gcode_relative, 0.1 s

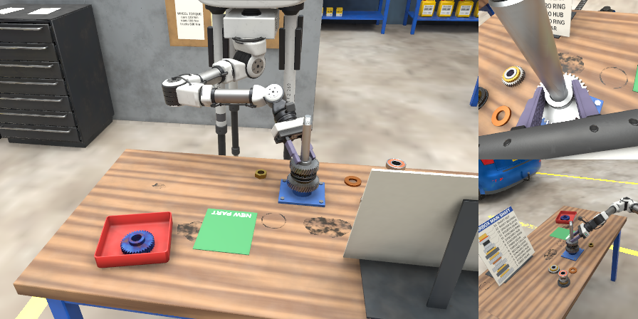R 756 246 131, 67 47 -57, 58 -82 1, 42. Base. Camera 1751 242 726, -84 -16 -52, -18 98 -2

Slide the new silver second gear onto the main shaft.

G91 G1 X0.0 Y0.0 Z0.0 A0.0 B0.0 C0.0 S75.7
